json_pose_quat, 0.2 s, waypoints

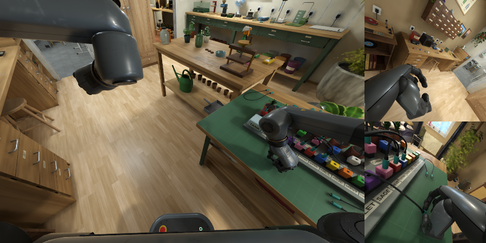R 344 -416 13, 7 -6 -100, -84 -55 -2, 0, tips 17 34 107, 25 57 109, 6 44 74, -13 40 66. L 507 242 344, 90 19 -40, 31 -91 27, 5, tips 17 -31 108, 25 -61 109, 6 -44 75, -13 -40 66. Base. Head -1 47. Camera 129 -2 526, 68 -2 -74, -3 -100 0
{"right": {"position": [0.344, -0.416, 0.013], "rotation": [0.011, 0.879, -0.475, 0.044], "gripper": 0.000, "thumb": [0.017, 0.034, 0.107], "index": [0.025, 0.057, 0.109], "middle": [0.006, 0.044, 0.074], "ring": [-0.013, 0.040, 0.066]}, "left": {"position": [0.507, 0.242, 0.344], "rotation": [0.026, 0.809, 0.209, 0.549], "gripper": 0.005, "thumb": [0.017, -0.031, 0.108], "index": [0.025, -0.061, 0.109], "middle": [0.006, -0.044, 0.075], "ring": [-0.013, -0.040, 0.066]}, "base": [0.000, 0.000, 0.000], "head": [-0.026, 0.828]}

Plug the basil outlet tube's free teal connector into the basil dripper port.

{"right": {"position": [0.346, -0.442, 0.058], "rotation": [0.024, 0.881, -0.464, 0.089], "thumb": [0.019, 0.047, 0.102], "index": [0.024, 0.045, 0.102], "middle": [0.006, 0.044, 0.069], "ring": [-0.013, 0.040, 0.061]}, "left": {"position": [0.508, 0.242, 0.344], "gripper": 0.004, "thumb": [0.017, -0.032, 0.107], "index": [0.026, -0.061, 0.109], "ring": [-0.013, -0.040, 0.065]}}
